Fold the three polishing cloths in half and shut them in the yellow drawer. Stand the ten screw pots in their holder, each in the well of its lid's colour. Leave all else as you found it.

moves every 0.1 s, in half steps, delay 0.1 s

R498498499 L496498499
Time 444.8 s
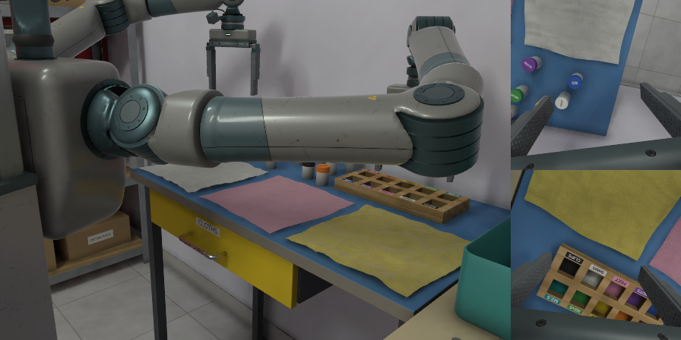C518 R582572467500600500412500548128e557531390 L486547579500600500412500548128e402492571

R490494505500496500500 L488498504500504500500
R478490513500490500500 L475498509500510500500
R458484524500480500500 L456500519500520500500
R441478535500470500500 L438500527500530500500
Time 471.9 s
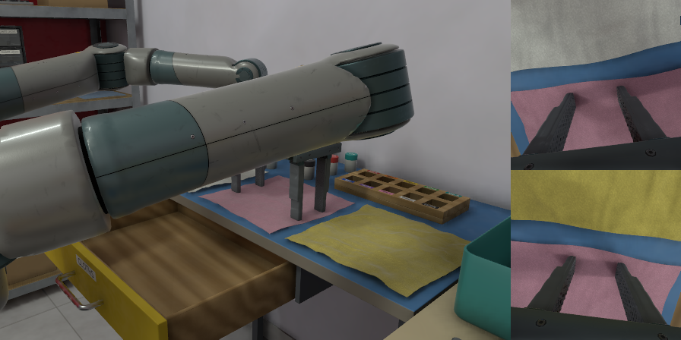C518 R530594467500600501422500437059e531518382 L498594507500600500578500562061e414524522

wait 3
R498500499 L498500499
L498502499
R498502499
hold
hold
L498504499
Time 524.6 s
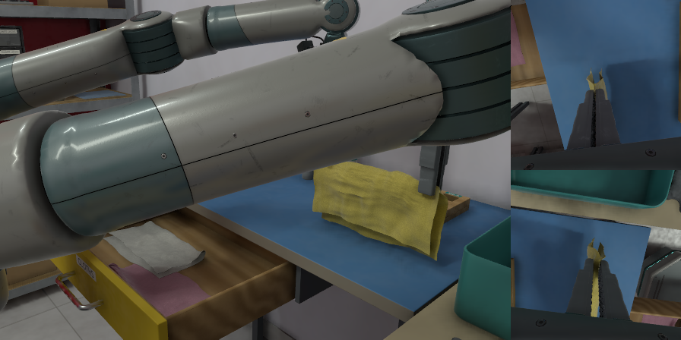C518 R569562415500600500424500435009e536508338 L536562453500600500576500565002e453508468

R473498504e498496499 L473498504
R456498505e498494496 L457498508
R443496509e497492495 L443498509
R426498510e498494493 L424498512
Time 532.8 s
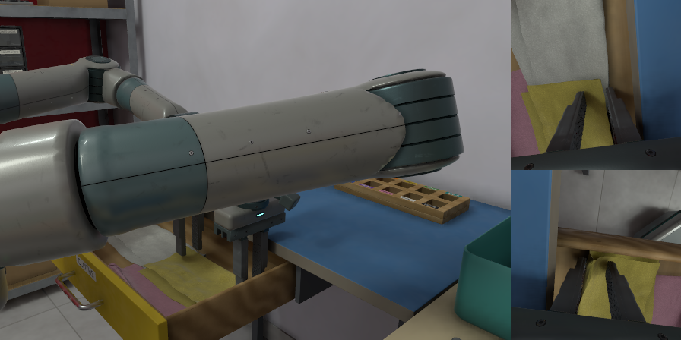C518 R499619434500600500424500435030e538524364 L466619473500600500576500565030e405532528

R497478500 L498478499
R497460500 L498462499
R497450497 L497450500
R497440497e495462490 L497438500
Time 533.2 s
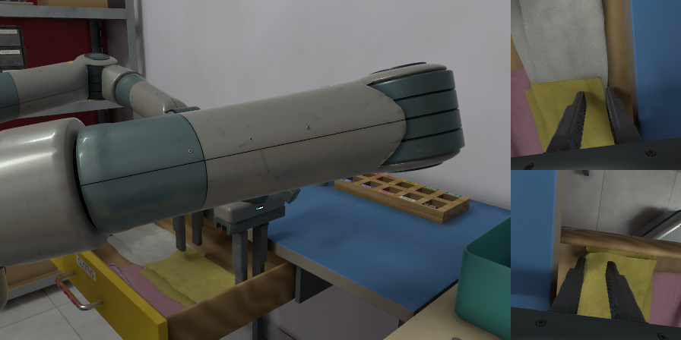C518 R499615434500600500424500435030e537522363 L466615473500600500576500565030e405531528

R495436496 L496428502
R494426495 L493414502
R489420491 L489400504e480440499
R483418489 L484394510e470436501
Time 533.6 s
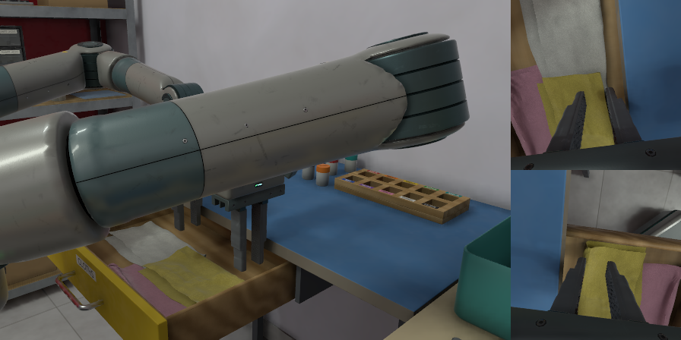C518 R498602434500600500424500435030e536513360 L465600473500600500576500565030e402521528

R476424485 L475396521
R470440483 L459412539
R466458482 L444432557
R464472480 L432448571
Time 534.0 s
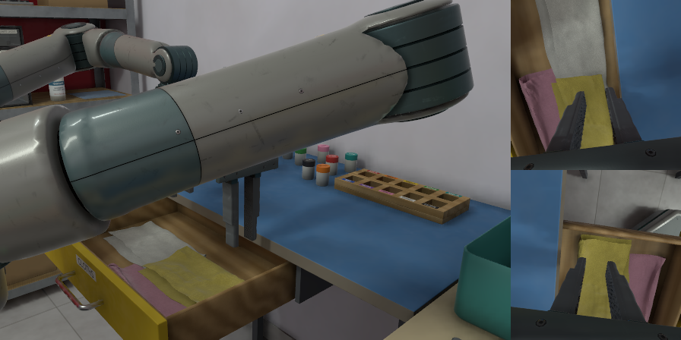C518 R495591431500600500424500435030e535508358 L461585478500600500576500565030e396513529

R460480479 L427456577
R460480476e493480502 L427460577e396494524
R460482476e493480502 L429462574e399496520
R466486479e493482502 L438468563e416498513
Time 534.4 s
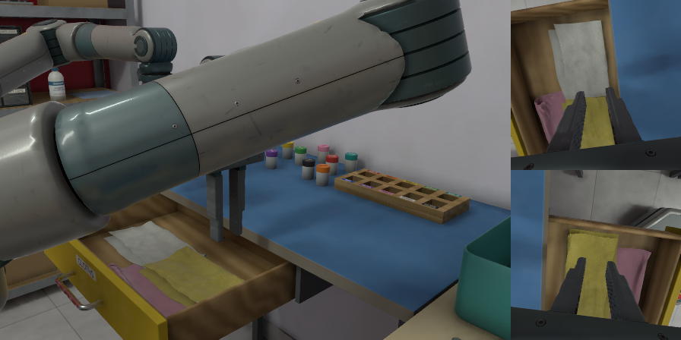C518 R488588428500600500424500435030e534504358 L449578491500600500576500565030e378512535

R472490484 L453474549
L473484529
hold
hold
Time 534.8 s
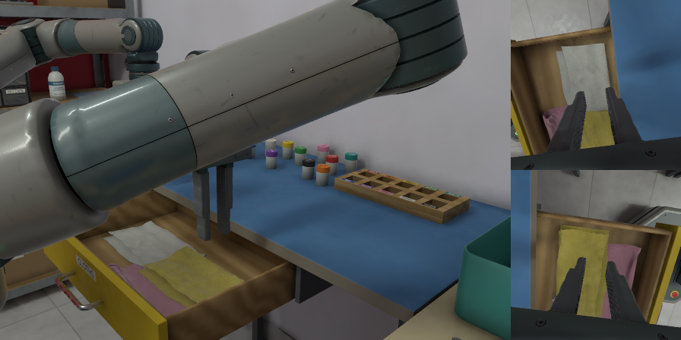C518 R484586425500600500424500435030e533501358 L441574500500600500576500565030e365512536

R500498497
hold
hold
hold
R484502507
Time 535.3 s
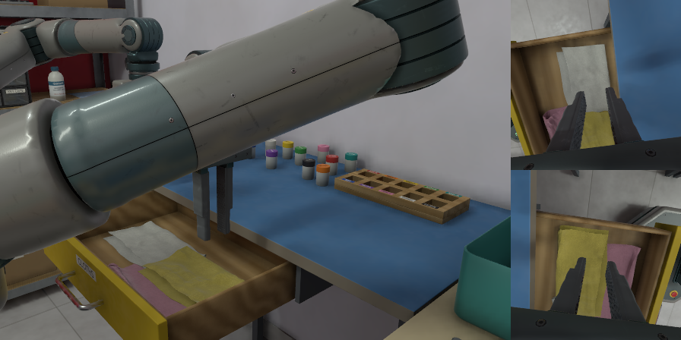C518 R484586425500600500424500435030e533501358 L441574500500600500576500565030e365511536

R465506517500500500496
R439512529
R419514539500500500497
R407516544
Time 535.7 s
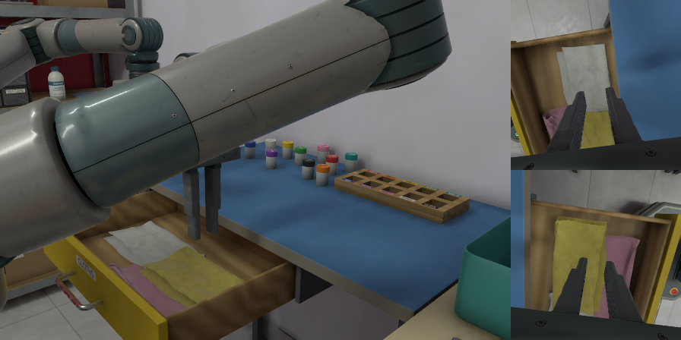C518 R475588430500600500424500435023e530501368 L441574500500600500576500565030e365511536

R406516546500500500496e459492610
R406518546e453494607
R406518546e450498605
R406518546e445502602
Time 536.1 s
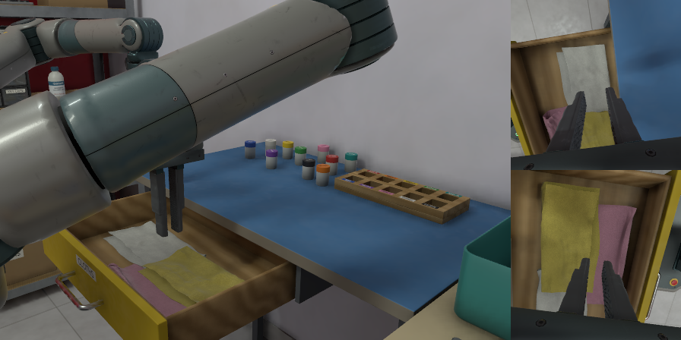C518 R461591437500600499424500435019e524499383 L441574500500600500576500565030e365511536

R406518546502500501494
R407522545
R411528543
R421538538
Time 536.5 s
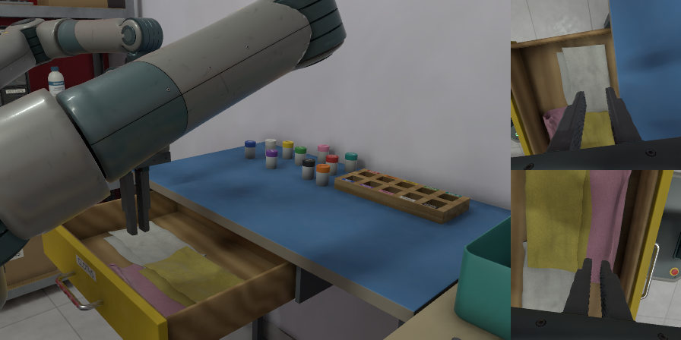C518 R445594445500600499424500435013e514499401 L441574500500600500576500565030e365511536

R434548531
R452560520
R467566511
R479568503e482542534
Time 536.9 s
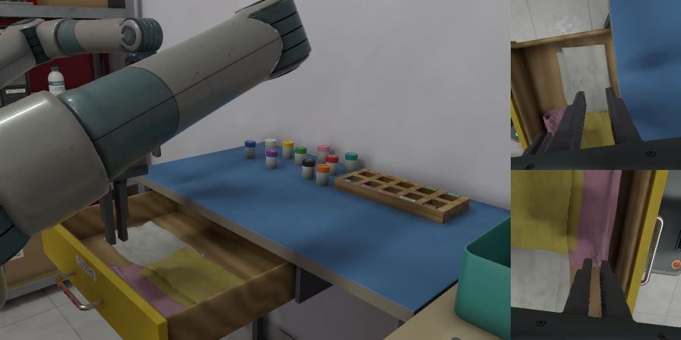C518 R434603451500600499424500435013e505505415 L441574500500600500576500565030e365511536

R484562500
R490550497
R491540495
R494532495
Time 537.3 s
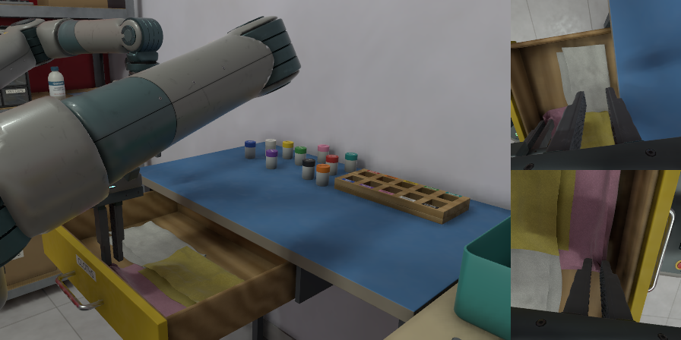C518 R431614451500600500424500435013e502511420 L441574500500600500576500565030e365511536

R495528493
R495524493
R497518495
R495510496
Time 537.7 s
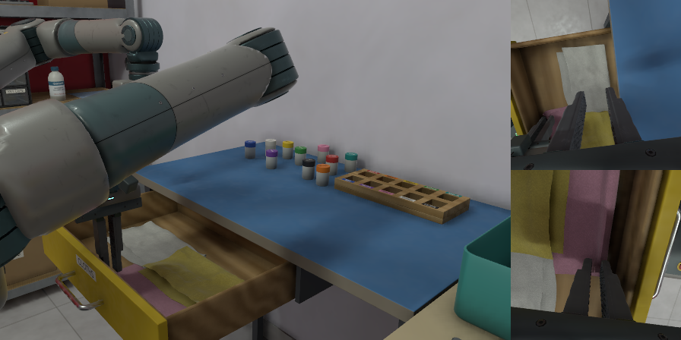C518 R430620451500600500424500435013e501516422 L441574500500600500576500565030e365511536

hold
hold
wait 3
R503498497
hold
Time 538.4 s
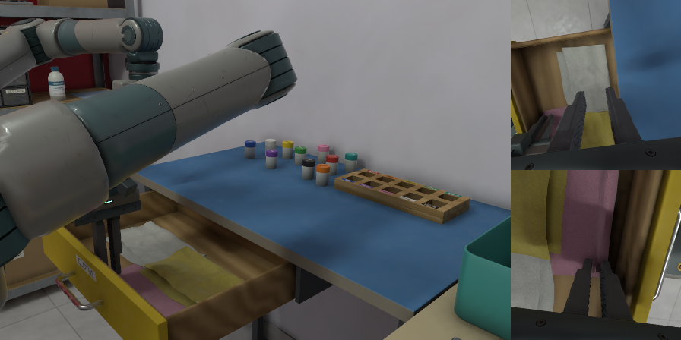C518 R430620450500600500424500435013e501516422 L441574500500600500576500565030e365511536

hold
hold
hold
R500490497
R500480497
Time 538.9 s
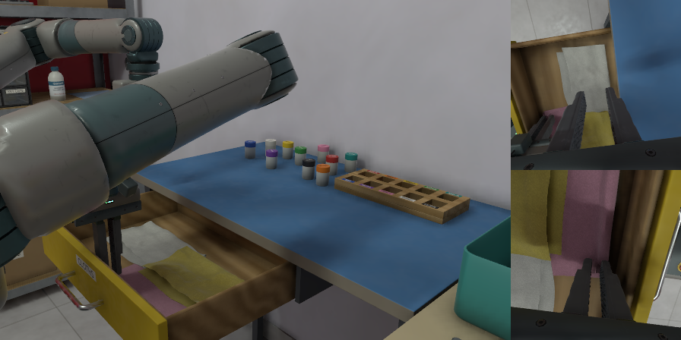C518 R430620450500600500424500435013e501516422 L441574500500600500576500565030e365511536

R500464497
R498454496
R498448496
R498444493
